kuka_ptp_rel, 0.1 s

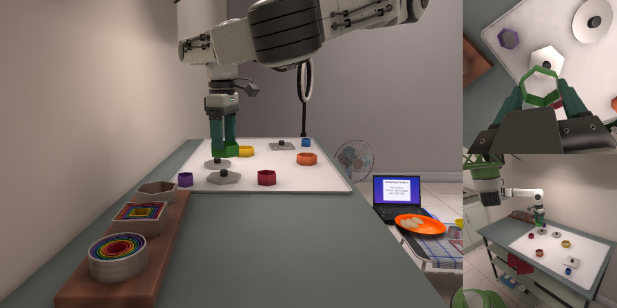R joints -65 77 96 114 -76 -90 -43, 709 40 115, 0 0 -100, -12 -99 0, 67. Torso joints 435. Base. Camera 446 818 289, 29 -92 -25, -96 -29 -3

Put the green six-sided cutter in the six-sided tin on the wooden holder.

PTP_REL {A1 -1.32, A2 0.89, A3 0.13, A4 -2.80, A5 -0.92, A6 1.05, A7 4.69}
GRIP(64.3)
